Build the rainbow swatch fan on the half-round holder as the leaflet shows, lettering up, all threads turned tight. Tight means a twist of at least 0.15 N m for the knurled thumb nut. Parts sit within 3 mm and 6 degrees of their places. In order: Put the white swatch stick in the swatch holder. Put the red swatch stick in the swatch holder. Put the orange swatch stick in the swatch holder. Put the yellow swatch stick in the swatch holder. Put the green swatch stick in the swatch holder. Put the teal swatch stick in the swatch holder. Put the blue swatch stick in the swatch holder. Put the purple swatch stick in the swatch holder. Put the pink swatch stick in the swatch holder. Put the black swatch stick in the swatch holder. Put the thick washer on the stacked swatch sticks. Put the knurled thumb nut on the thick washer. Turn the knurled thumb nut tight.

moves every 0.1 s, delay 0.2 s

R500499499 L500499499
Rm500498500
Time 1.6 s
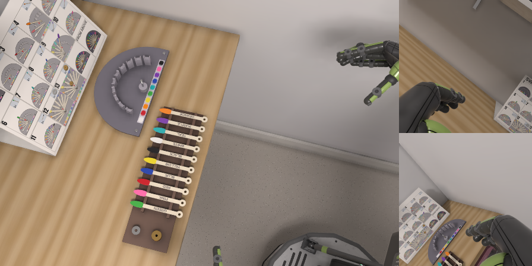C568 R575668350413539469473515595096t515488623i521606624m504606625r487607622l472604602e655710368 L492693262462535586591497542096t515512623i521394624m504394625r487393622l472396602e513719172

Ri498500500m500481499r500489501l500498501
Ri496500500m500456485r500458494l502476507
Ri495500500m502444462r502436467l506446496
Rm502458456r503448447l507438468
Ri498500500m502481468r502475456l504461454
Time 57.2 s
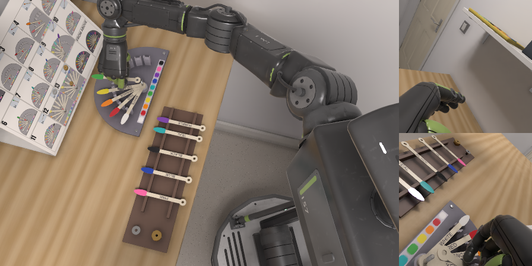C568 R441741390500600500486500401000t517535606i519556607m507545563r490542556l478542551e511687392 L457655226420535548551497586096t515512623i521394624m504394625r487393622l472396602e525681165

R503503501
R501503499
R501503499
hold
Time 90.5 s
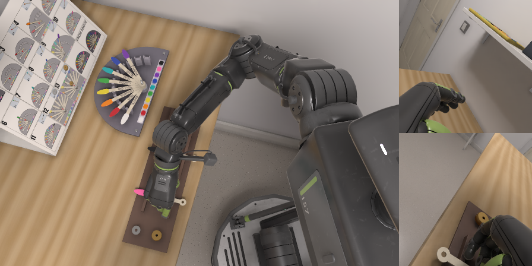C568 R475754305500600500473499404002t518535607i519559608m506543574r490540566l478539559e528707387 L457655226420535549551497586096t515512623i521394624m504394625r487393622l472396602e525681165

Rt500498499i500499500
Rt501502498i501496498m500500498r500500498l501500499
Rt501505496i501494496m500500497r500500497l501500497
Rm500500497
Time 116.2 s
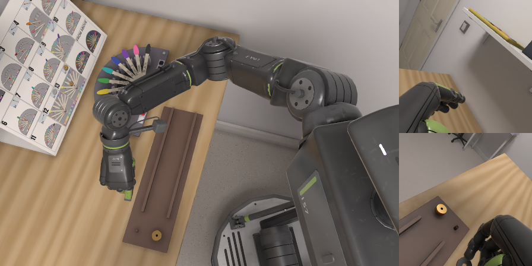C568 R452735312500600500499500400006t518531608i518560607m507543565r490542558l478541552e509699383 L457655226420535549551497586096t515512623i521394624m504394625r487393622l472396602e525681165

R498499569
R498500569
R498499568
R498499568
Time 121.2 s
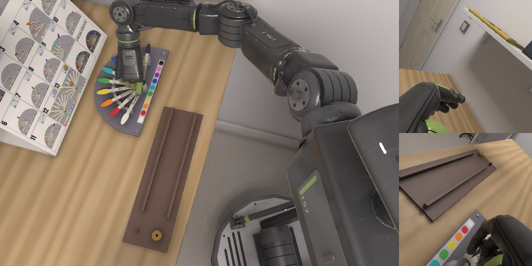C568 R451747390500600500500500400017t517525607i517569608m507544568r490541560l478540555e518688396 L457655226420535548551497586096t515512623i521394624m504394625r487393622l472396602e525681165

R501492500r500500502l500499502
R501482500r500500502
R501476499l500500501
R502477498
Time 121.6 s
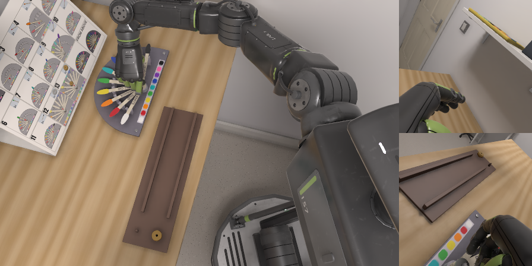C568 R451746390501600500500500400016t517526606i517569608m506543574r490540565l479539559e519687396 L457655226420535549551497586096t515512623i521394624m504394625r487393622l472396602e525681165

R501482499
hold
hold
hold
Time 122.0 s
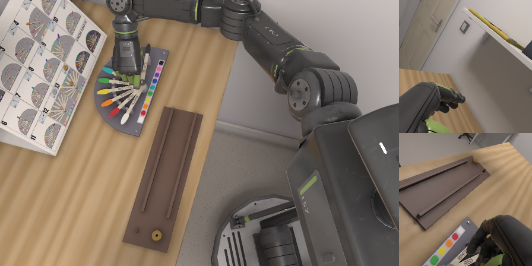C568 R451737390500600500500500400015t517526606i517569608m507543574r490540566l478539560e520684398 L457655226420535548551497586096t515512623i521394624m504394625r487393622l472396602e525681165

Rt500499501i500501502m500500501
R502498499t501494509i500508511m499501512
Rt501482517i502522517m498510532
Rt501471516i506532513m499538547
Rt500469508i506524506m500560538
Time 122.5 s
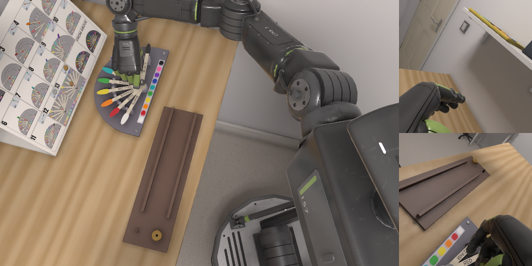C568 R451737390500600500500500400018t517524609i517571612m506543577r490540566l478539560e520684398 L457655226420535548551497586096t515512623i521394624m504394625r487393622l472396602e525681165

Rt498480501i505511500m502546519
Rt497491499i502505499m502527502
Rt497497499m501511499
hold
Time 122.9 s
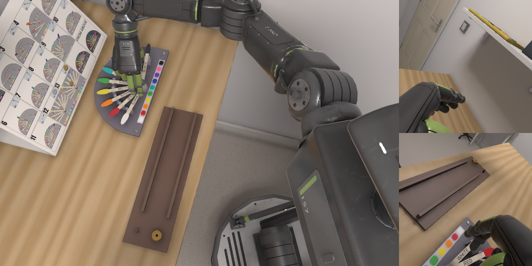C568 R452737390500600500500500400087t518494625i522602625m505588626r490540566l478539560e520684399 L457655226420535549551497586096t515512623i521394624m504394625r487393622l472396602e525681165

R502497496
R503494487500499500500t500499500
R504493474500497500500
R506495456500494501500e505500502
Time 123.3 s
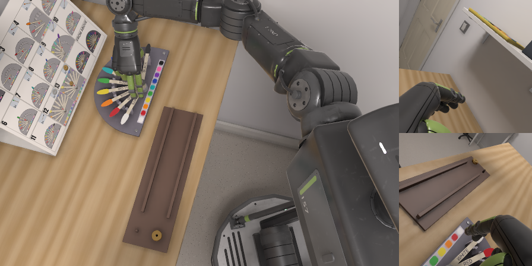C568 R452736390500600500500500400096t515488623i523606624m507606625r490540566l478539560e520684399 L457655226420535548551497586096t515512623i521394624m504394625r487393622l472396602e525681165

R509497442500492501500t500510501i500491501m500490500
R510498436500491500500t500514501i500488501m500488500
R510499434499491500500t500514501i500487500m500488500
R509499434499491500500t500509501i500489500m500488500
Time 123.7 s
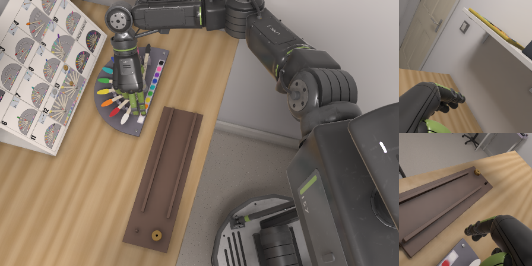C568 R454735373500600501508501400096t515489623i523603625m507604625r490540566l478539560e522684400 L457655226420535548551497586096t515512623i521394624m504394625r487393622l472396602e525681165

R510499434499491500500i500488500m500488500
R510498434499491500500t500502498i500488500m500488500
R510498434499491500500t500508499i500488500m500488500
R510498435499491500500t500510500i500495500m500495500
